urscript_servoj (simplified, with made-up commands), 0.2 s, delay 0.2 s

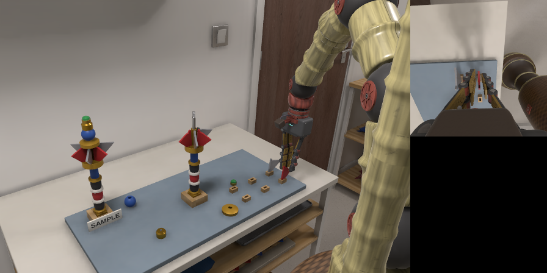R joints 33 17 30 89 4 46 51, 515 -297 858, 0 7 -100, -100 -6 0, 16. Torso joints 139. Base. Camera -172 520 1471, 74 -51 -44, -56 -83 1
servoj([0.5771, 0.3000, 0.5205, 1.5531, 0.0753, 0.8044, 0.8829])
rq_move(224)
set_torso([0.139])
set_base([0.000, 0.000, 0.0000])

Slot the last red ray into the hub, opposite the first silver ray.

servoj([0.5773, 0.3065, 0.5286, 1.5547, 0.0771, 0.7864, 0.8805])
